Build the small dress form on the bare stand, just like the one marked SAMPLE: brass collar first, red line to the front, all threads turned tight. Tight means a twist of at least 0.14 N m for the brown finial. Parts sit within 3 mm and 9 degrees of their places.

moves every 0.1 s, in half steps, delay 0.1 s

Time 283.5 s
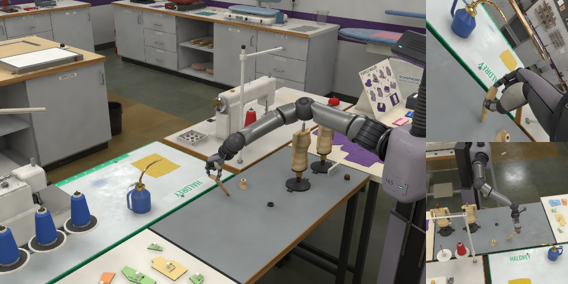C526 R503722646500600500424500565020t512516604i513561606m505537558r492535551e593656651

R528436528
R523450521
R516466513
R510476509
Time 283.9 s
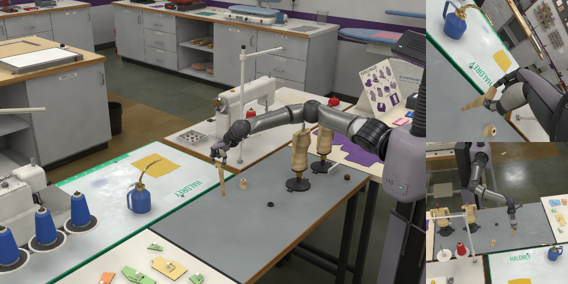C526 R507713650500600500424500565019t512517604i513561606m505537558r492535551e598661655

hold
Rt502504500i500496499
hold
hold
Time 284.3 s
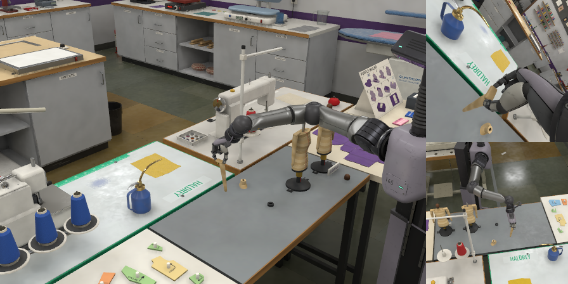C526 R508710651500600500424500565020t513516604i513561605m505537558r492535551e600662656

hold
hold
Rt499504499
R501498497
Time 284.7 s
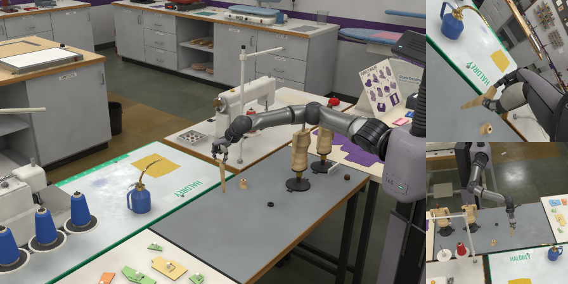C526 R508710651500600500424500565020t514516605i513561605m505537558r492535551e600662656

hold
hold
R498496471500498500500t500505499i500495499m500500499
R494492445502496499500t500506499r500500499
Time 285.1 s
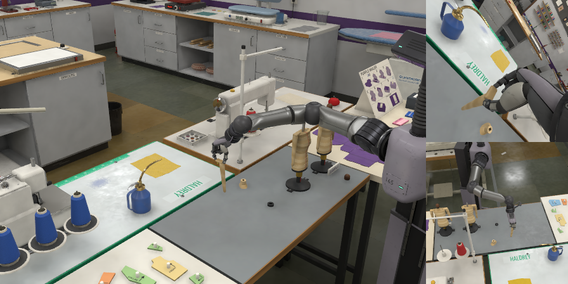C526 R508710651500600500424500565020t513516604i513561605m505537558r492535551e600662656

R488490411502492499500i501494499m500500498
R488488393502490499500
R489490397502490499500r500500499
R491490414502492499500t500507499i501493499m500500499
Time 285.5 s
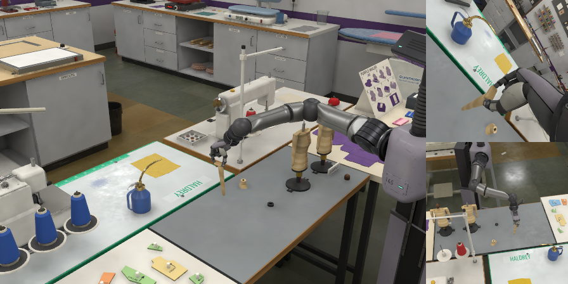C526 R507709641500600501422500562019t513517604i513560605m505537556r492535550e596657653

R494494445t500508499i501492498m500501498r500501498
R497496469500496500500t500507499i500493499
Rt500506499i500495499
hold
